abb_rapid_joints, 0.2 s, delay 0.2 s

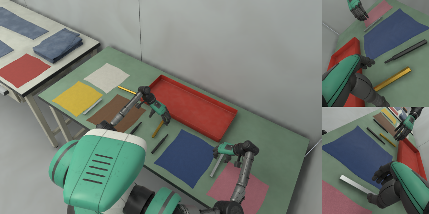R joints 57 46 -37 67 93 -90 -78, 549 -303 85, 1 0 -100, 7 100 0, 34, tips 15 22 124, 21 71 125, 4 71 125, -12 72 122, -28 74 109. L joints 63 12 -21 50 61 -94 -75, 612 128 83, 0 -1 -100, -3 100 -1, 96, tips 15 12 123, 21 -106 124, 4 -106 125, -13 -107 122, -28 -104 102. Torso joints 252. Base. Camera -202 -317 1274, 58 31 -76, 49 -87 3
T_ROB_R: MoveAbsJ [57.0,45.6,-36.9,66.6,93.0,-89.7,-77.7], vmax, fine, tool0;
T_ROB_R: g_MoveTo 33.7;
T_ROB_R: Set_thumb [14.5,22.5,124.4];
T_ROB_R: Set_index [21.0,70.8,125.2];
T_ROB_R: Set_middle [4.1,71.5,125.0];
T_ROB_R: Set_ring [-12.4,72.0,121.7];
T_ROB_R: Set_little [-27.5,74.2,109.2];
T_ROB_L: MoveAbsJ [63.0,11.6,-21.2,49.7,61.3,-93.5,-74.7], vmax, fine, tool0;
T_ROB_L: g_MoveTo 96.0;
T_ROB_L: Set_thumb [15.0,12.0,123.1];
T_ROB_L: Set_index [21.1,-105.7,124.2];
T_ROB_L: Set_middle [4.0,-106.2,125.3];
T_ROB_L: Set_ring [-12.5,-106.9,121.5];
T_ROB_L: Set_little [-28.1,-104.4,102.2];
Set_torso [252.3];
Set_base [0.0,0.0,0.0];

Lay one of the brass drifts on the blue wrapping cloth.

T_ROB_R: MoveAbsJ [56.4,45.7,-37.0,66.8,93.0,-89.2,-77.9], vmax, fine, tool0;
T_ROB_R: g_MoveTo 33.9;
T_ROB_R: Set_thumb [14.6,22.2,124.4];
T_ROB_R: Set_index [21.0,71.1,124.8];
T_ROB_R: Set_ring [-12.4,71.9,121.7];
T_ROB_R: Set_little [-27.5,74.3,109.3];
T_ROB_L: MoveAbsJ [62.4,11.7,-21.3,49.7,61.3,-93.2,-75.0], vmax, fine, tool0;
T_ROB_L: g_MoveTo 89.7;
T_ROB_L: Set_thumb [15.0,4.0,124.1];
T_ROB_L: Set_index [21.1,-97.7,125.2];
T_ROB_L: Set_middle [4.0,-97.2,125.3];
T_ROB_L: Set_ring [-12.5,-97.9,121.6];
T_ROB_L: Set_little [-28.1,-98.4,105.2];
Set_base [-0.1,0.0,0.0];
